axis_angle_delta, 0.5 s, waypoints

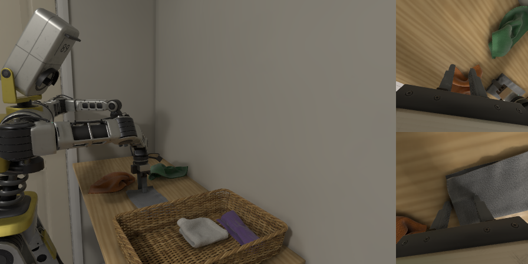R 450 88 21, 1 -12 -99, 8 -99 12, 50. L 415 362 163, 17 -10 -98, 51 -84 18, 30. Base. Camera 181 -1028 532, 43 88 -21, 90 -43 4

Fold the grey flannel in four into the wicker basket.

right position: 0.0 -0.2 -0.2
left position: 0.0 0.0 0.0
base: 0.0 0.0 0.0
